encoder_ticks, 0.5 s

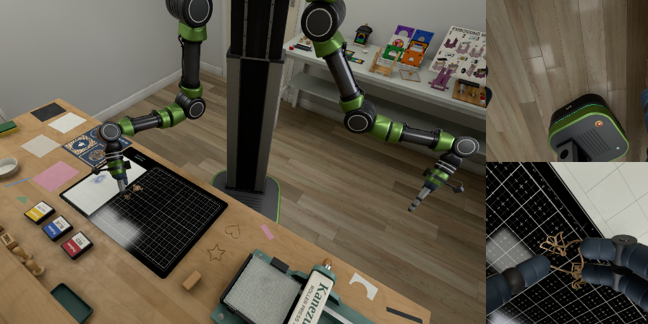R joints 40 0 100 39 -83 108, 446 -437 43, 6 -3 -100, -85 -53 -3, 23, tips 0 -22 129, 12 18 130, -12 18 130. L joints 72 30 66 39 -108 76, 312 716 87, 1 1 -100, 76 -64 0, 126, tips 0 75 145, 12 -74 147, -12 -74 147. Torso joints 637. Base. Camera 1044 96 898, -70 -8 -71, -15 99 4
2507,2048,3182,2489,1101,3271,23,0,-22,129,12,18,130,-12,18,130,2869,2390,2798,2494,818,2911,126,0,75,145,12,-74,147,-12,-74,147,637,0,0,2048

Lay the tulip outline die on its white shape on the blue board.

2713,1949,3307,2547,1065,3028,8,0,-15,126,12,14,129,-12,14,129,2868,2390,2797,2494,819,2912,126,0,75,145,12,-74,147,-12,-74,147,637,0,0,2048
